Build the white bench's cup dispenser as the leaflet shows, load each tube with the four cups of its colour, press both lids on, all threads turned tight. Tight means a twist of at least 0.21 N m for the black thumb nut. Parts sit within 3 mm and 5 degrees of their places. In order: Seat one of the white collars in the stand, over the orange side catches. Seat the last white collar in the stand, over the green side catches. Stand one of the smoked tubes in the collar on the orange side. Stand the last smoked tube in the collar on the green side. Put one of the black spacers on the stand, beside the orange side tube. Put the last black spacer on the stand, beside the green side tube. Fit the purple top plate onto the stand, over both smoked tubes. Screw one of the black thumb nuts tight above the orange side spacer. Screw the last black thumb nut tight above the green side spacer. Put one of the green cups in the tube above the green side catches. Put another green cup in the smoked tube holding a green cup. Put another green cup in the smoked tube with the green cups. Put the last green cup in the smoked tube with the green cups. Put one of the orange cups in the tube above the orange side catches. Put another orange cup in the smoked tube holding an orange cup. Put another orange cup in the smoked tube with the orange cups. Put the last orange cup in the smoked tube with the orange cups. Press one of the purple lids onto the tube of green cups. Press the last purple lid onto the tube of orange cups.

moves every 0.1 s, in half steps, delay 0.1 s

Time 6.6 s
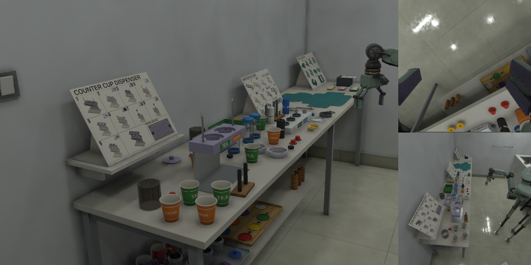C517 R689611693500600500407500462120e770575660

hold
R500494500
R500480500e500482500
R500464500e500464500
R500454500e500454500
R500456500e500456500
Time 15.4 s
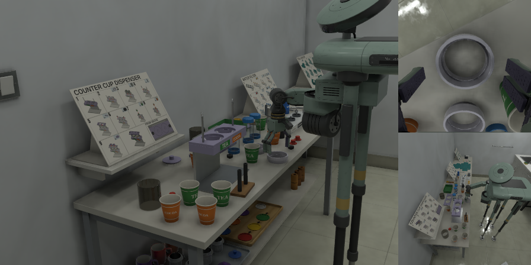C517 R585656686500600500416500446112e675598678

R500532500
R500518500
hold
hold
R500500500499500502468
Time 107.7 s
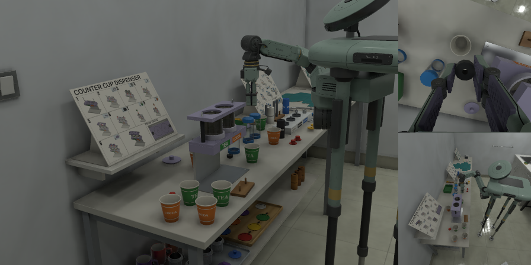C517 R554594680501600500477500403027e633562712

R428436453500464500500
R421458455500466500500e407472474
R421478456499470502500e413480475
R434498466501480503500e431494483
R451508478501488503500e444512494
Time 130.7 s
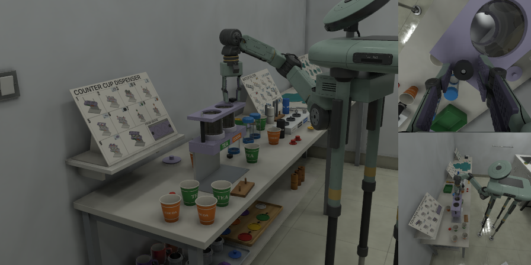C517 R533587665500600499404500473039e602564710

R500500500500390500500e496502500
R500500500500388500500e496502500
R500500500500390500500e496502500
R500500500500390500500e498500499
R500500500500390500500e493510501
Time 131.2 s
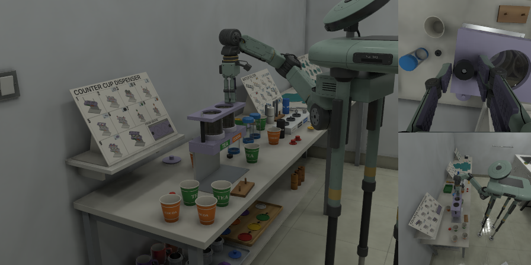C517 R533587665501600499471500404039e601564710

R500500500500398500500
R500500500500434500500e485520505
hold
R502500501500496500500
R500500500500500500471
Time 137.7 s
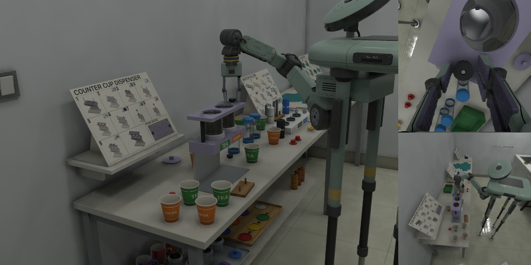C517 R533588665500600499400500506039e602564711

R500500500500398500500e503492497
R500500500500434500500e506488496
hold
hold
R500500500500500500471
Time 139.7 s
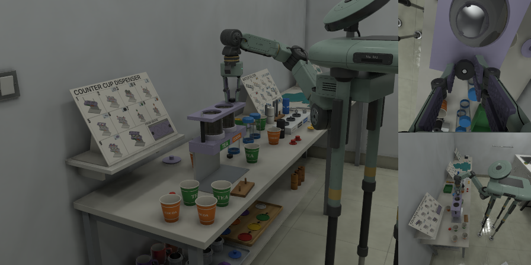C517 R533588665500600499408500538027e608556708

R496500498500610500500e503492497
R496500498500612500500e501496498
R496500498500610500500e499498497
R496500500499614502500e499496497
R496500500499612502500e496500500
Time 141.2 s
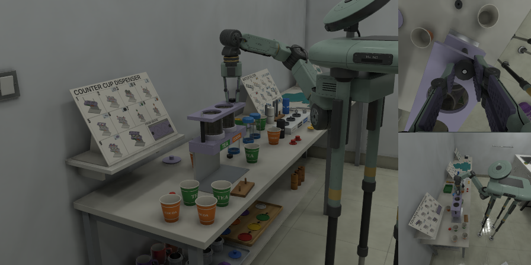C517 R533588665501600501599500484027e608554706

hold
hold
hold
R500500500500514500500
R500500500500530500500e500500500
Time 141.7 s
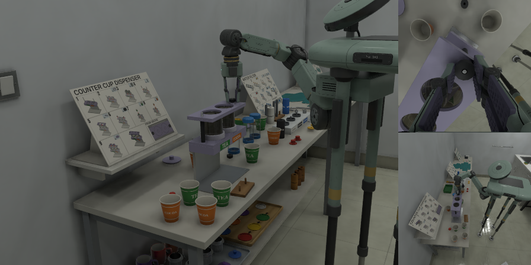C517 R533588665500600501600499505027e608555707

R500500500500540500500e496510505
R500500500500538500500
R500500500500526500500
hold
R500500500500506500500
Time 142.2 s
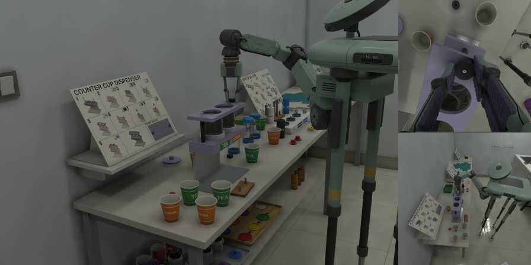C517 R533588665501600501598500481027e607555707

hold
hold
R502500501500502500513
hold
hold
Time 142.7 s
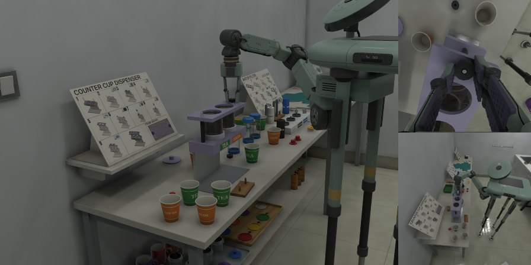C517 R533588665501600501598500480031e608554707

hold
hold
hold
R500482504
R501468513
R509474541500496500500
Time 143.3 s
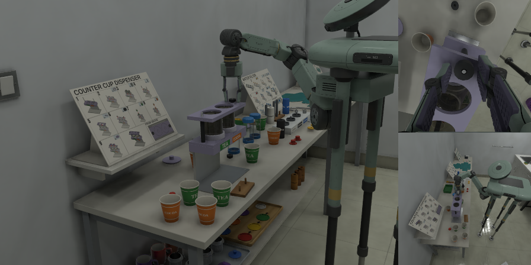C517 R533587665501600501598500479040e608554706

R517496570498490499500e525528523
R514522577498482499500e524546531
R504544564500474500508e516550530
R495570548502472501500e511556531
R493588538500474500500e509562530
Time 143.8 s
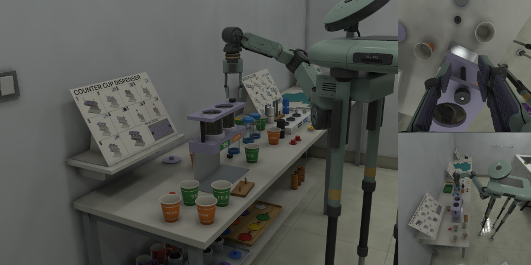C517 R536588680500600500600500491041e613561711

R493598532500478500500e518544520
R492602529500478500500e523530514
R493600527500480500500
R494596526500480500500
R493602527499480502500
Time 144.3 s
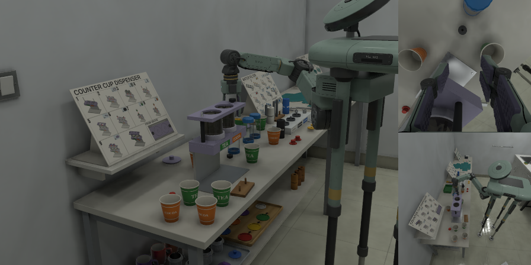C517 R534613689501600500599499512048e616573717

R493600527499480502500
R494598526502482501500
R492598525502482501500
R493594523500482500500e502558510
R493582521499484502500
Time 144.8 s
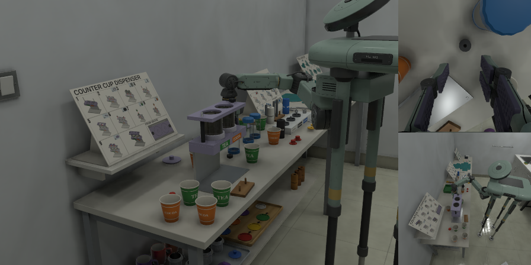C517 R532640696501600500595499530048e618588721

R497566514499488502500
R500542506
R499522502
hold
hold
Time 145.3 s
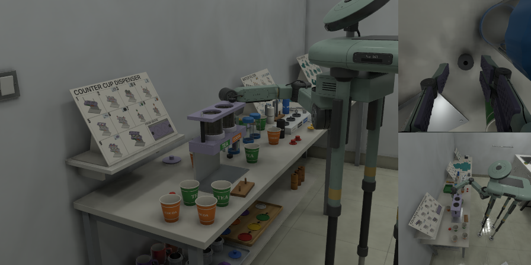C517 R531655699500600499593500538048e618597722

hold
R503518499
R504536500503500499500
R504542500
R500534500
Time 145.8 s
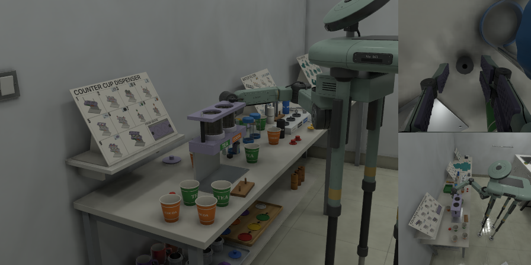C517 R531659699501600500593499538048e619598722

R500520500
hold
hold
R500498500500500500462
hold
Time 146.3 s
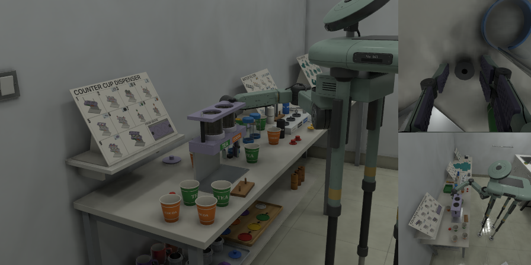C517 R531663699501600500593499538048e619600722

R500500500
hold
hold
hold
hold
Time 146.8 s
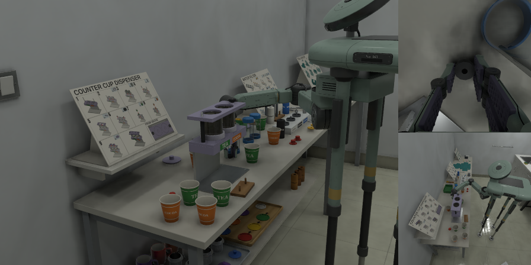C517 R531663699501600500593499538028e618600722

hold
hold
hold
R498480499500498500500
R495456496500494500500
R489430489500486500500
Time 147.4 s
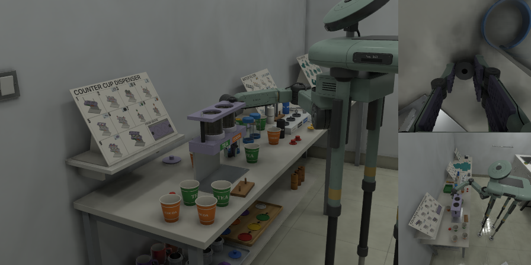C517 R531660699500600500592499539027e618599722

R483414482500478500500
R479404478500472500500
R476398475500470500500e467456491
R476396475500470500500e464452487
R477398477498470499500e469430481
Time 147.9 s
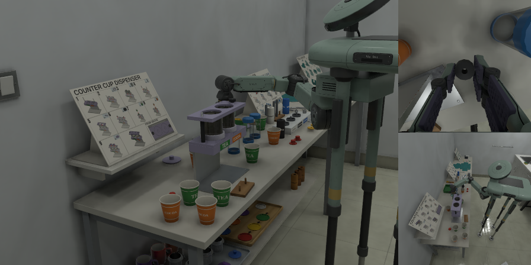C517 R526636694500600501581500558027e613588720

R477400477498470499500e471426477
R476396475500470500500
R477396473500470500500
R475398470500468500500
R475400466500468500500
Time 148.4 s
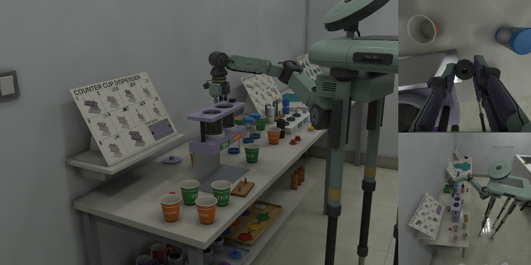C517 R520609687500600500562500578027e604572715

R475404461500468500500
R473408450500466500500
R472420441502464501500
R474444422502464501500
R477470408500466500500
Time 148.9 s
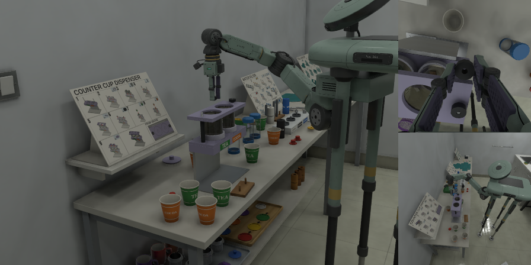C517 R513585674500600500535500594027e592561705

R479488398500468500500
R482498393500468500500
R483500394500468500500
R486498393498468499500e442500457
R486494393498466499500
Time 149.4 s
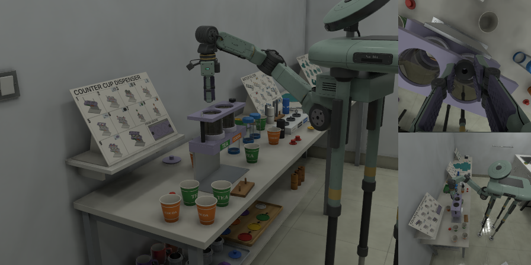C517 R508583647500600501505499600027e578557695

R487492395499464502500
R488490398499466502500e441502443
R488492402500468500500e442508441
R489496422500474500500
R492500445500482500500
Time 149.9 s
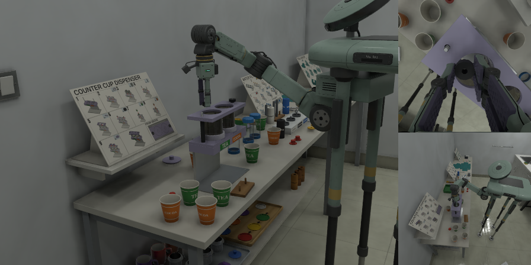C517 R505581620500600501475499597027e562557680

R498500473497492501500
hold
hold
hold
R486506497
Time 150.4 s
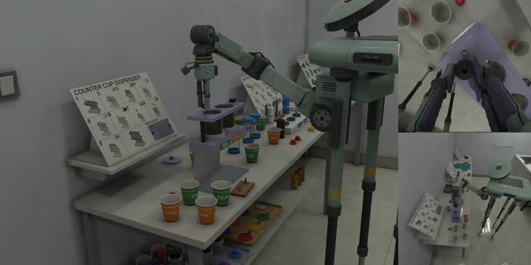C517 R505581614500600500469500595027e559558676

R475510492
R481510494
R493504497
hold
hold
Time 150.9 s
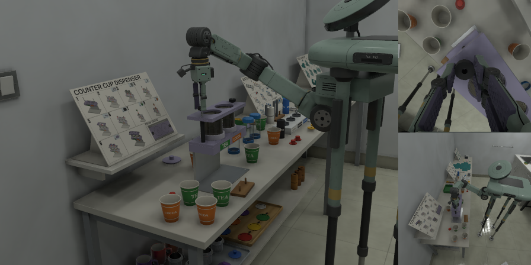C517 R501582613500600500469500595027e557558674

hold
R499504502
R500510500
R500512500
R500512500
R499512502
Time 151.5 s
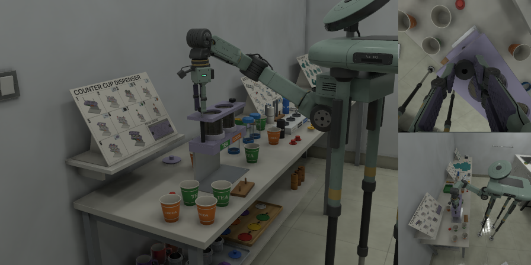C517 R501583613500600500469500595027e557559674

R500512500
R500510500
hold
hold
R500502500502514501500
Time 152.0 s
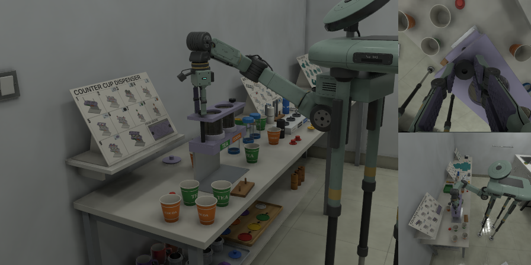C517 R501586613500600500469500595027e557560675

R500502500502548501500
R500502500500578500500
R500502500500592500500
R499502502502594501500
R499504502500596500500
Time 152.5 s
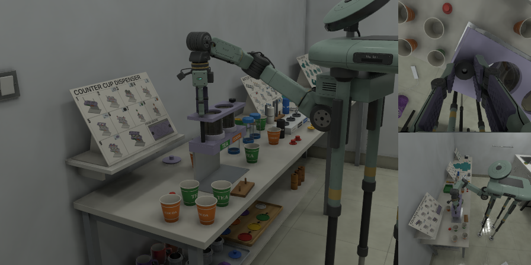C517 R501586613500600500517500599027e559556675

R499504502500594500500
R499502502500594500500
R499502502501592498500
R499502502501596498500
R501502503500594500500
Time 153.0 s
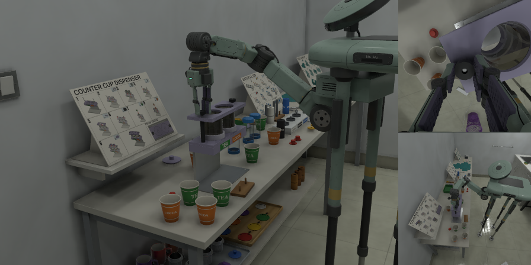C517 R501586613501600500586500551027e564549674

R501504503500596500500
R501502503501592498500
R501502503501566498500
hold
R501502503501506498500
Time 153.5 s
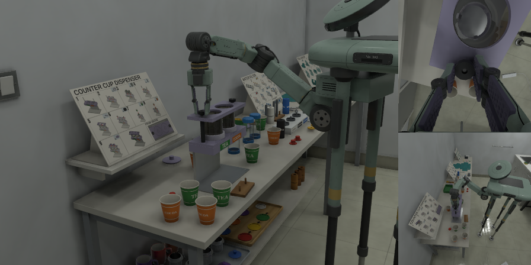C517 R501586613500600499597499475027e564549674

hold
R500500500500500500500
hold
hold
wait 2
R500500500500500500512
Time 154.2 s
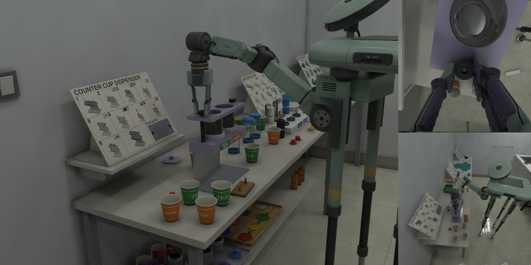C517 R501586613501600499596499472027e564549674

hold
hold
R500500500
R502500501500474500500e485522505
R501502503502434501500e468550510
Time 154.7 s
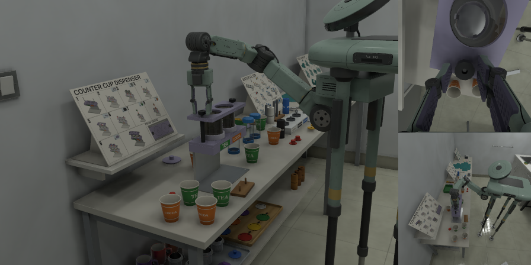C517 R501586613501600499596499473039e564549674

R499504502500402500500
R499502502500394500500
R502500501500392500500
R502500501502392501500
R500502500502392501500
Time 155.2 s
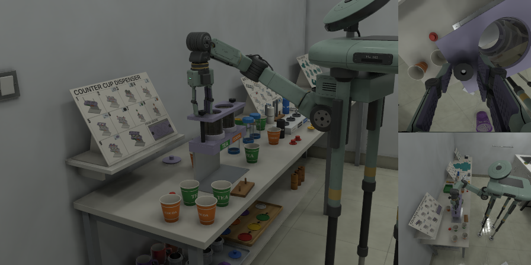C517 R501586614500600500582500558039e557560676

R500500500501392498500
R500500500501394498500e490514498
R500500500500392500500
R500500500500390500500e506494502
R500500500500392500500
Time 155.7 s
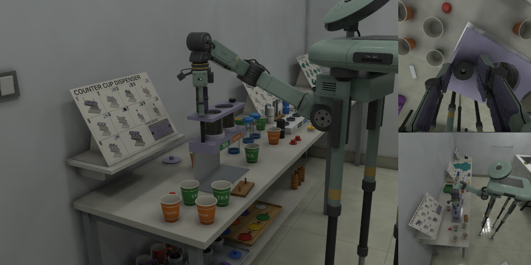C517 R501587614500600501497499600039e554565675

R500498500500392500500e506492502
R500502500500394500500
R500500500500392500500e503500503
R500500500500392500500e504496502
R500498500500394500500
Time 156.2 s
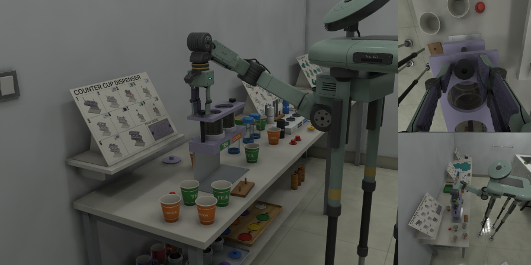C517 R501587614499600500415499553039e554564676

R500500500500390500500e504496502
R500502500500390500500
R502500501500390500500e499502502
R500500500500394500500e500500500
R499500502500394500500
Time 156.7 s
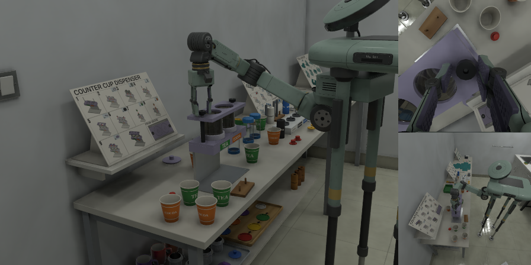C517 R502587614499600499409499458039e555565676

R499500502500390500500e502498501
R500500500500390500500
R500498500500394500500e503492499
R500502500500394500500e501496498
R500500500500392500500
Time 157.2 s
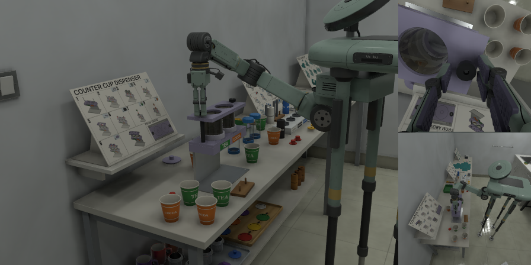C517 R501586614500600499485499401039e555565676

R500500500500392500500
R500500500500416500500e493508497
R500502500502456501500
hold
R500500500
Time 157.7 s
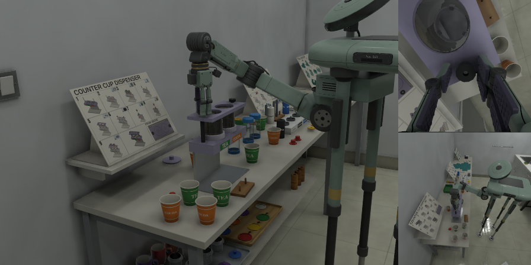C517 R502587614500600500551499414039e553567676

R499500502500502500471
hold
hold
hold
hold
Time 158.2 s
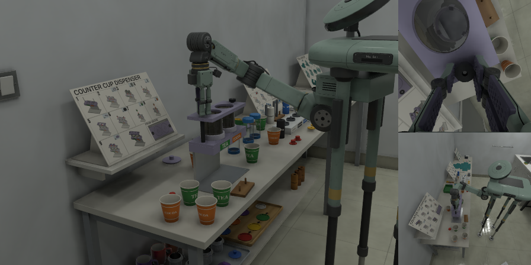C517 R502587614500600499551499414028e553567676

hold
hold
hold
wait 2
R499500502500544500500
R499500502500588500500
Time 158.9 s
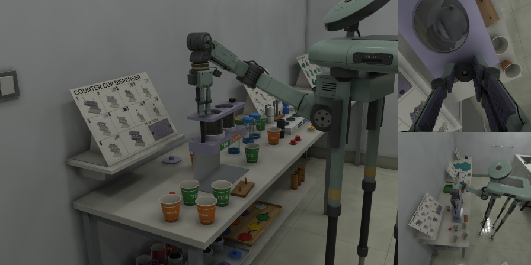C517 R502587614500600499551499414027e553567676

R498500504500608500500
R498500504500608500500
R498500504500612500500
R498500506500610500500
R498500506500610500500
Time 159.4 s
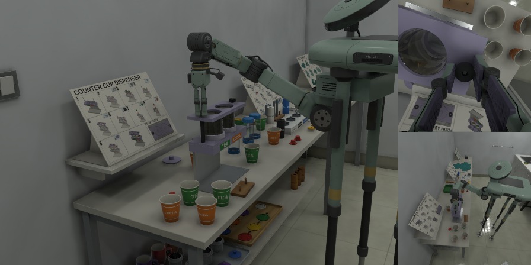C517 R502587613500600499466499406027e557560676

R497500507500610500500e515478500
R499500508502610501500e511488500
R499500508502610501500e504498502
R499500508502610501500e504496502
R501500509502610501500e501498503
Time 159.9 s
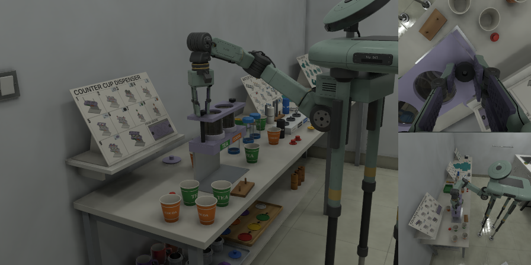C517 R501587613500600499403499476027e560556676

R501500509502610501500e504496502
R502500510503610499500e502500501
R502500510503610499500e502498501
R504500510503612499500e500500500
R504500510501610498500e502498501
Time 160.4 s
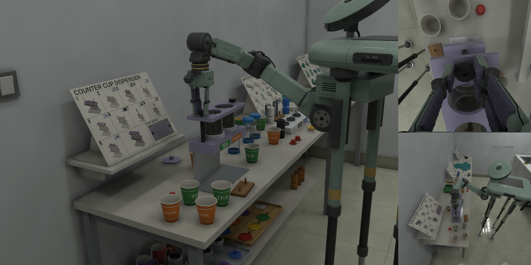C517 R501587613499600500426499567027e560556676

R505500509502608496500e500500500
R505500509502610496500e501498498
R506500507502610496500e500500500
R506500507501612498500e500498500
R507500505501610498500e499502502
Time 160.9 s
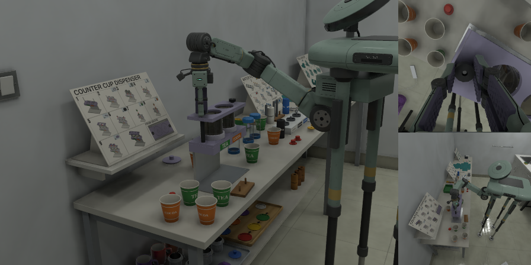C517 R501587613499600500515500599027e560556675

R507500505501610498500e500500500
R507500505501610498500e500502500
R505500504499610497500e500500500
R506500502499608497500e504494500
R506500502501608498500e502496501
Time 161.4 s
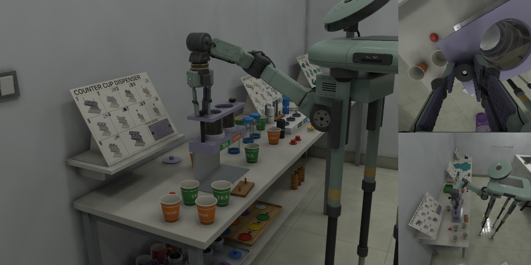C517 R501587614500600500591500542027e560556675

R504500502501604498512
R504500502499564497500
R502500501501526498500
hold
R500500500500500500500
